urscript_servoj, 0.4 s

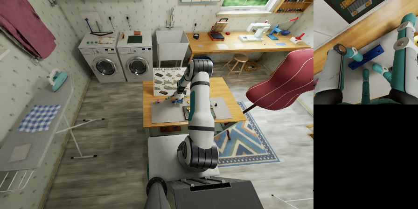R joints 9 62 90 0 29 167, 607 -81 27, 0 0 -100, -100 -6 0, 34, tips 0 -25 132, 108 -35 133, 15 20 133, -14 20 133, -111 -36 131. Torso joints 889. Base. Camera 4 195 941, 53 -5 -84, -9 -100 1
servoj([0.1616, 1.0747, 1.5628, 0.0059, 0.5118, 2.9115])
rq_move(201)
set_thumb([0.000, -0.025, 0.132])
set_index([0.108, -0.035, 0.133])
set_middle([0.015, 0.020, 0.133])
set_ring([-0.014, 0.020, 0.133])
set_little([-0.111, -0.036, 0.131])
set_torso([0.889])
set_base([0.000, 0.000, 0.0000])

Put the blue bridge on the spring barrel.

servoj([0.1615, 1.1241, 1.5334, 0.0063, 0.4891, 2.9113])
rq_move(200)
set_thumb([0.000, -0.026, 0.132])
set_index([0.114, -0.036, 0.128])
set_little([-0.113, -0.037, 0.129])
set_base([0.000, 0.000, 0.0002])
